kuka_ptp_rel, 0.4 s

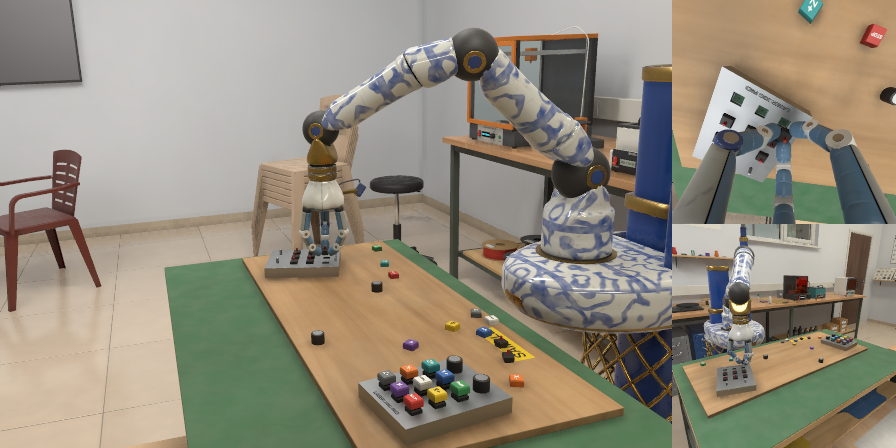R joints 1 39 -26 86 19 59 -103, 559 -165 69, 1 -1 -100, 31 95 -1, 14, tips 0 -13 146, 14 8 146, -14 8 146. Torso joints 494. Base. Camera 892 1092 462, -27 -93 -25, -96 28 -4

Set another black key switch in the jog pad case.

PTP_REL {A1 0.42, A2 0.18, A3 0.26, A4 0.31, A5 0.40, A6 -0.63, A7 -0.27}
GRIP(0.1)
